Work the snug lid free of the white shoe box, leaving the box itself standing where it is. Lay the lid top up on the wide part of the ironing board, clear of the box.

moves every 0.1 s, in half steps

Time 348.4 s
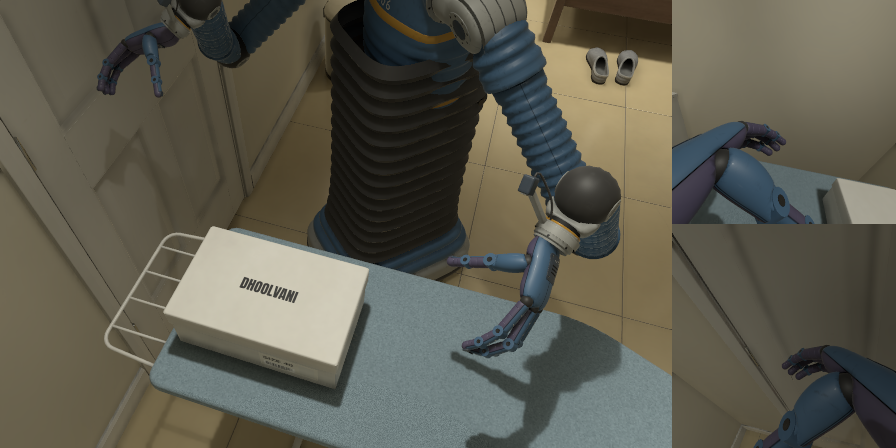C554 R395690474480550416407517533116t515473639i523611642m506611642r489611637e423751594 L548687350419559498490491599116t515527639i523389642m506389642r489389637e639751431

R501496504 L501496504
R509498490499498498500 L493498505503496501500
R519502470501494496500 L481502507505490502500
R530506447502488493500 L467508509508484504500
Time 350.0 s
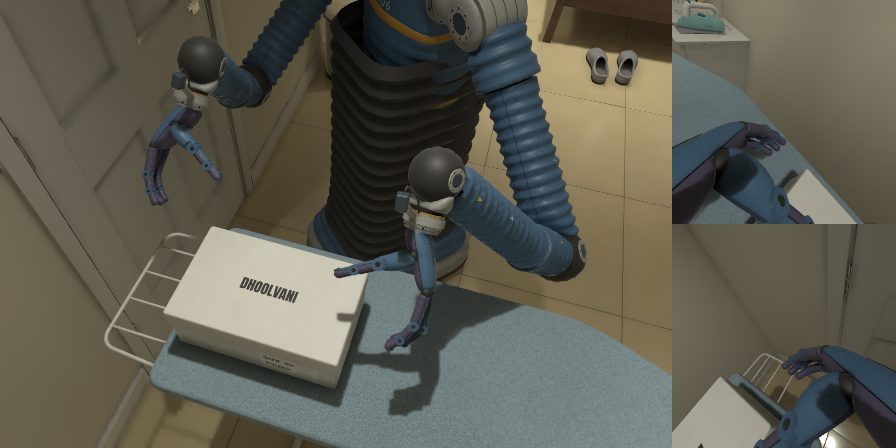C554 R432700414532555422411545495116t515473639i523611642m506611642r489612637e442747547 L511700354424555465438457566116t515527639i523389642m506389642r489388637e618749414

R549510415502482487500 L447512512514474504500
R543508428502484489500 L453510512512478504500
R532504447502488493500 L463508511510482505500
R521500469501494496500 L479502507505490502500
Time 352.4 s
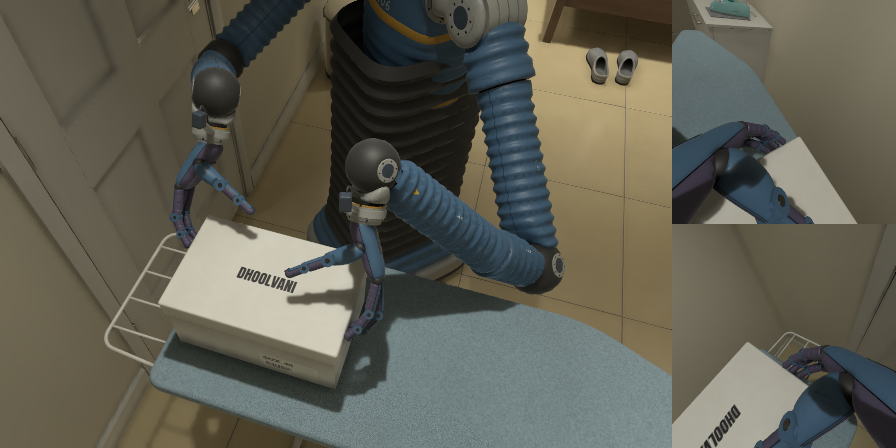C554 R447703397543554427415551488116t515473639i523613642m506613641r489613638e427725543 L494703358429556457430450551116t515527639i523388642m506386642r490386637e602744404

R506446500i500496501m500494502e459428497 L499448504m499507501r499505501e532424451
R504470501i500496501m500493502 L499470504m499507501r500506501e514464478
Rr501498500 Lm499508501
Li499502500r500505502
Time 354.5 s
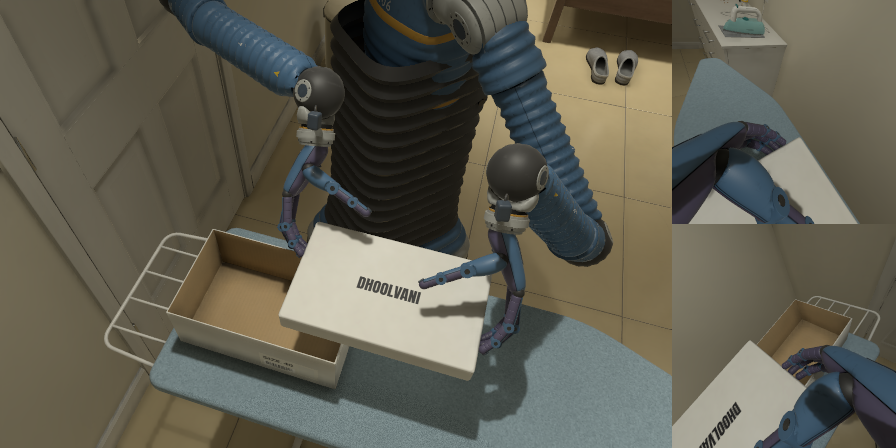C554 R501696389552549430420557481116t515473639i523611642m506612642r489612638e419667528 L549696349429556457430450551116t515527639i523389643m506388643r490389638e637748425

R609492485494486487500e546524450 L605494487e615460562
R609494485493486486500e547530452 L605494487e585478562
R607494486493486486500i500497500e549534451 L604494487i500500499e547504556
R605502485495484485500m500491501r500500499e550540455 L601502486m499509500e523522555
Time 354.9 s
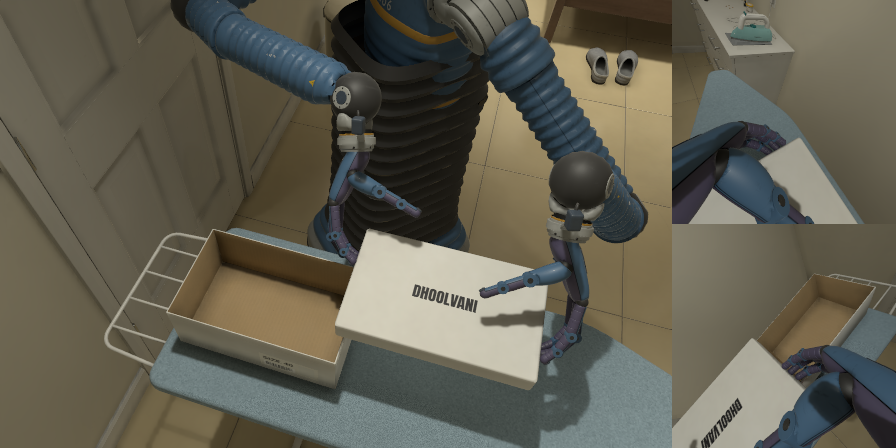C554 R522695386560543432426562473116t515473639i523610642m506612642r489611638e427670519 L572696345429556457430451551116t515527639i523389642m506389642r489389637e655743437

R598514485494484483500e550546460 L597514488r500504501e518528557
R581536489493486486500 L579538490e511534564
R561562494494488489500 L554564496r500504502e505540570
R537576498i500499501e529592492 L528578501m499510501e499544570
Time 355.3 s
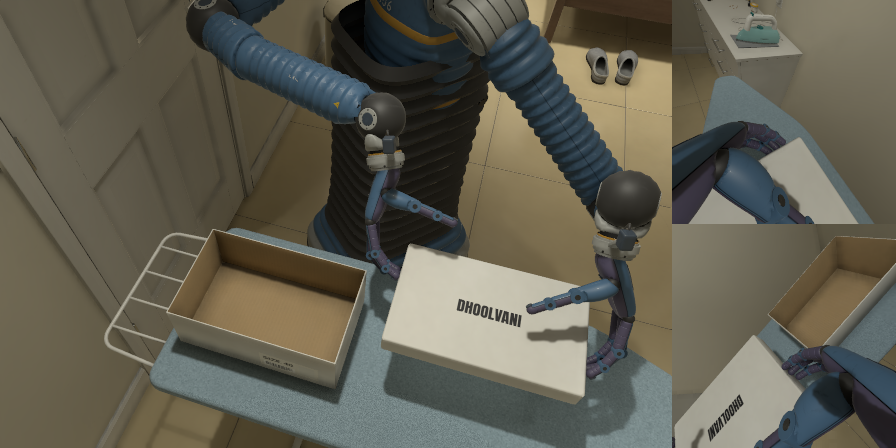C554 R537701384568537436433567467116t515473639i523609642m506611642r489611637e434679514 L588703342429557457430451551116t515527639i523389642m506389641r489388637e658750451

R519584500m501492502 L508584504e493542566
R511584501496496495500i500500501e528610507 L498586505e489540561
R511578501e531608510 L496580506e487536555
R511566501i500501500e528582507 L498566505m499510502e488528544
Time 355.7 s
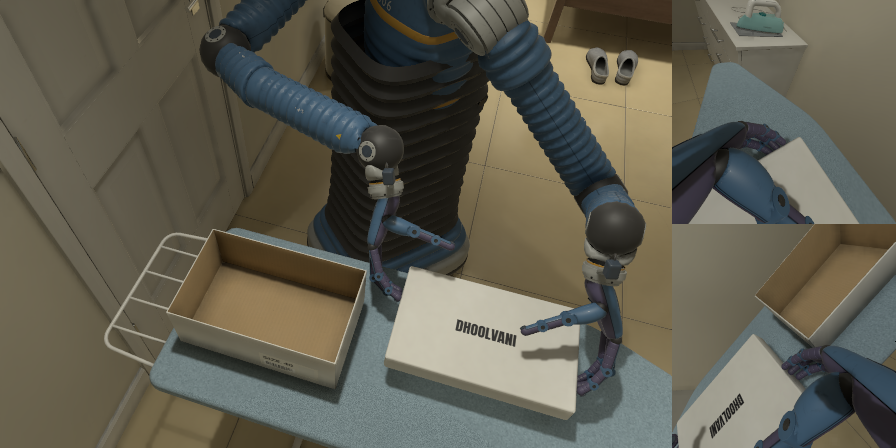C554 R539721384569535437435567466116t515473639i523610643m506611642r489611637e437699516 L591723342430557457429451551116t515527639i523389642m506389642r490388638e657757464

R513546500e527566505 L497546503e490520531
R511532501i500500499e532570506 L495534504e491516522
R509528501m500491502e527560505 L496528506e491514518
R508514499 L496516506
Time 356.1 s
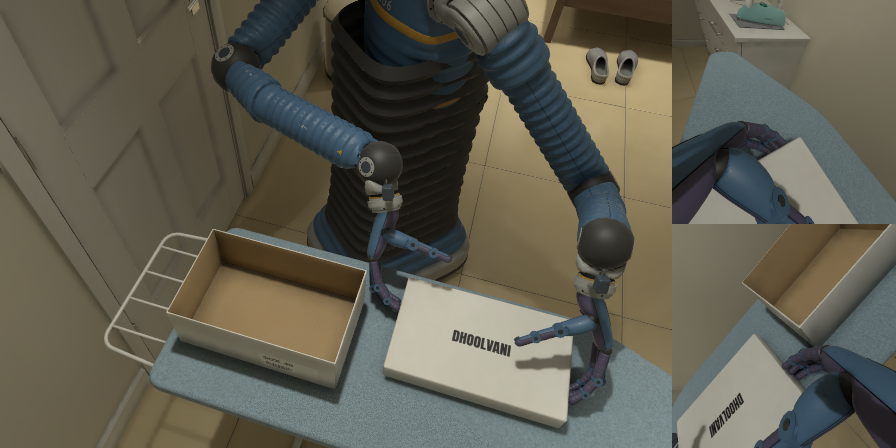C554 R540730384569535437435567466116t515473639i523610642m506611642r489611637e440711519 L591731342430557457429451551116t515527639i523389642m506388642r490388638e655760469

hold
R510498499i500501500
hold
R508498499m499494502 L497498503m498511501
R499496503m499495502 L508496499
